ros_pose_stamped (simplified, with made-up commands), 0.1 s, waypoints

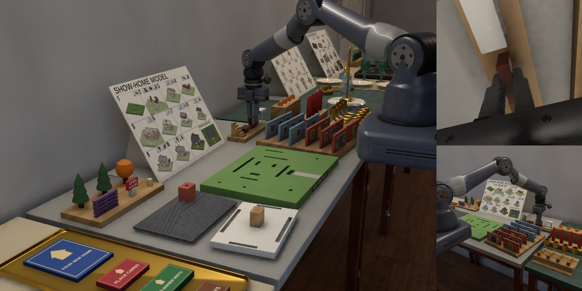R 636 -272 51, 0 1 -100, -100 0 0, 13. Base. Camera -65 1354 509, 44 -84 -30, -89 -46 -1
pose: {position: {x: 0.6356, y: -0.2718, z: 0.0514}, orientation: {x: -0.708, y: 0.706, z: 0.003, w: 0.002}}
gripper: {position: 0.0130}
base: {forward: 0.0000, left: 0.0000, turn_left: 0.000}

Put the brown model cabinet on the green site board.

pose: {position: {x: 0.6338, y: -0.2668, z: 0.0843}, orientation: {x: -0.708, y: 0.706, z: 0.002, w: 0.003}}
gripper: {position: 0.0004}
base: {forward: 0.0006, left: -0.0001, turn_left: 0.000}
